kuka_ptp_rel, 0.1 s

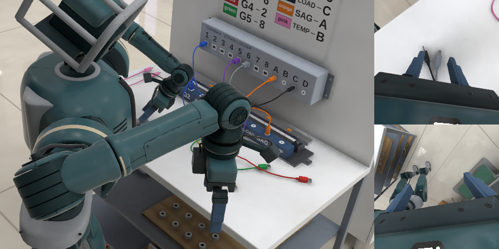R joints 7 123 20 109 -49 102 -153, 312 -366 412, 0 0 -100, 0 -100 0, 110. L joints 44 91 -75 114 85 -95 14, 191 468 46, -55 12 -83, 19 98 2, 50. Torso joints 485. Base. Camera 171 -1109 1090, 9 82 -56, 100 -5 8

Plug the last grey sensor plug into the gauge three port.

R: PTP_REL {A1 0.10, A2 -0.07, A3 -0.04, A4 0.03, A5 -0.02, A6 0.05, A7 0.01}
L: PTP_REL {A1 0.10, A2 -0.23, A3 0.21, A4 -0.31, A5 0.03, A6 -0.29, A7 -0.11}
